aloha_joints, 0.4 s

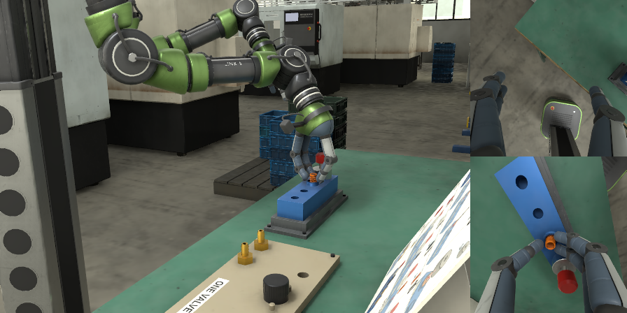R joints -21 10 79 -40 -78 -103, 544 -125 87, 2 -2 -100, -61 79 -3, 16, tips 0 -17 146, 12 17 146, -12 16 146. L joints 12 -4 116 40 -94 84, 507 236 219, 37 7 -93, 8 -100 -4, 126, tips 0 75 145, 12 -74 147, -12 -74 147. Torso joints 831. Base. Camera 376 -1107 397, 0 97 -26, 100 -1 -3
[0.205, -0.071, 2.025, 0.700, -1.649, 1.469, 1.00, 0.000, 0.075, 0.145, 0.012, -0.074, 0.147, -0.012, -0.074, 0.147, -0.360, 0.172, 1.387, -0.706, -1.364, -1.791, 0.13, 0.000, -0.017, 0.146, 0.012, 0.017, 0.146, -0.012, 0.016, 0.146, 0.831, 0.000, 0.000, 0.000]

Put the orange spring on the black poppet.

[0.205, -0.071, 2.025, 0.700, -1.649, 1.469, 1.00, 0.000, 0.075, 0.145, 0.012, -0.074, 0.147, -0.012, -0.074, 0.147, -0.353, 0.168, 1.447, -0.686, -1.405, -1.835, 0.14, 0.000, -0.018, 0.145, 0.012, 0.015, 0.146, -0.012, 0.018, 0.146, 0.831, 0.000, 0.000, 0.000]
